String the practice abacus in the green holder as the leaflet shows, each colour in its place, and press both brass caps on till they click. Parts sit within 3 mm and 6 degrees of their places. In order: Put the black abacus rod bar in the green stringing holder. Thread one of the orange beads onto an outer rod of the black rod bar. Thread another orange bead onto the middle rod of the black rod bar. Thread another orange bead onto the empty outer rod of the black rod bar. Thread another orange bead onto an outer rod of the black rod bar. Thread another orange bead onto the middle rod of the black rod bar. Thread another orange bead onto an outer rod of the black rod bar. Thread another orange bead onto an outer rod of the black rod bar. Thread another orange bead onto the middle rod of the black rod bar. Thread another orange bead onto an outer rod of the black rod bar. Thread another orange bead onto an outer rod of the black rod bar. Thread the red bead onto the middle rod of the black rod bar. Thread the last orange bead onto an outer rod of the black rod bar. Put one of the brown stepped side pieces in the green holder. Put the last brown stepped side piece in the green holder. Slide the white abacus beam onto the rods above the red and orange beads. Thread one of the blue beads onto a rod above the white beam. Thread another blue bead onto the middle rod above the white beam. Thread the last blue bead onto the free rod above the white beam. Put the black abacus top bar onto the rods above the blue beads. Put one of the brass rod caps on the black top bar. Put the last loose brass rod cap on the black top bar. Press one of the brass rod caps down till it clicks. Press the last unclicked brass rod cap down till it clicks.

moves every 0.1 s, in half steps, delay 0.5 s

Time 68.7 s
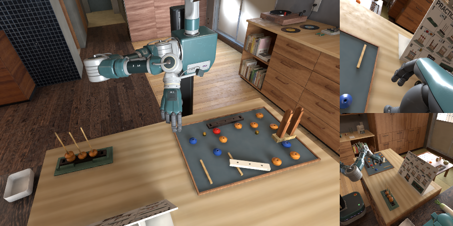C539 R503627384499600500492500400046t515516625i524577626m506577625r490541566l479539560e423586431

R602538516500508500500e608504454
R594538516499508498500
R570534512499506498500
R546528508500504500500
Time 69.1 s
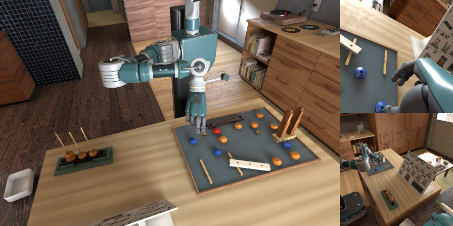C539 R526634386499600500486500401046t515516625i524577626m506577625r490541566l479539560e443583414

R520516505
hold
R501498502
hold
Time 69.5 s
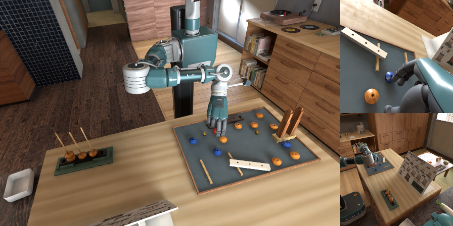C539 R546642389500600500480500402046t515516625i524577626m506577625r490541566l479539560e467584404

R502502501
R502516501
R500530500
R500538500
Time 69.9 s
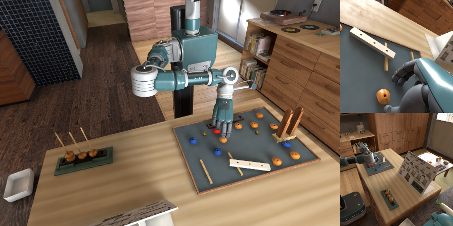C539 R550645389500600500479500402046t515516625i524577626m506577625r490541566l479539560e474586402

R500540500498500499500
R501538502
R501532502e502512499
R503518503
R502504501
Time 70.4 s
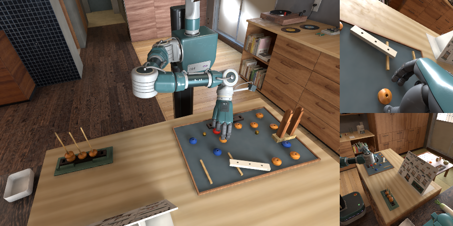C539 R550648389500600500479500402046t515516625i524577626m506577625r490541566l479539560e474588402

hold
hold
Rt500504500i500497500m500498500
Rt500506500i500494500m500495500
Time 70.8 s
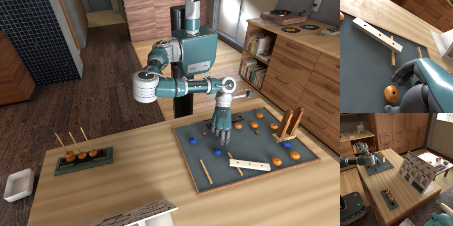C539 R550656389500600500479500402046t515516625i524577626m506577625r490541566l479539560e474592402

hold
Rt500505500i500494500m500495500
Rt500505500i500496500m500496500
Rt500501500i500499500m500499500
Rt501509498i499495499m500496499r500500499l500500499
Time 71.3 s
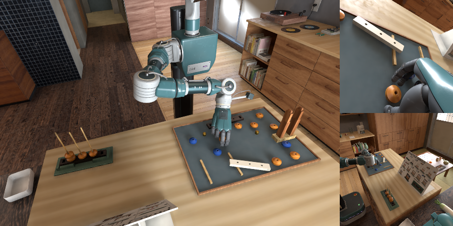C539 R550656389500600500479500402045t515517625i524577626m506577625r490541566l479539560e474592402

Rt501514496i499492498m500493498r500500497l500500497
Rt501514496
Rt501511497r500500497
R501496502t501510498r500500497l501501498
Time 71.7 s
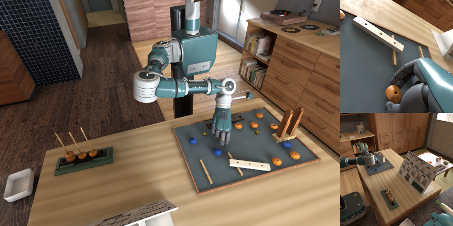C539 R550656389500600500479500402031t515524625i524569626m506571625r490541566l479539560e474592402

R499482502t501509498l501501498
R490466501500498500500t501508498i499495499m500495499r500500497l501501498
R462452498500496500500t500507498i500496499m500496499r500500497l500500498
R431446496500494500500t500506499i500497499m500497499l500500498
